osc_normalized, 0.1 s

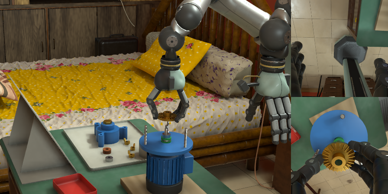R 578 -99 274, 0 -1 -100, -95 30 -1, 52, tips 0 -37 145, 23 24 146, 0 32 147, -23 25 146. L 449 214 338, 0 0 -100, 0 -100 0, 126, tips 0 76 145, 23 -74 147, 0 -74 147, -23 -74 147. Base. Camera 1162 1165 781, -36 -88 -31, -93 37 2

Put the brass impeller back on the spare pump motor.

[0.001, 0.001, -0.007, 0.000, 0.000, 0.000, 0.41, 0.000, 0.000, 0.000, 0.000, 0.000, 0.000, 0.000, 0.000, 0.000, 0.000, 0.000, 0.000, 0.000, 0.000, 0.000, 0.000, 0.000, 0.000, -1.00, 0.000, 0.000, 0.000, 0.000, 0.000, 0.000, 0.000, 0.000, 0.000, 0.000, 0.000, 0.000, 0.000, 0.000, 0.000]
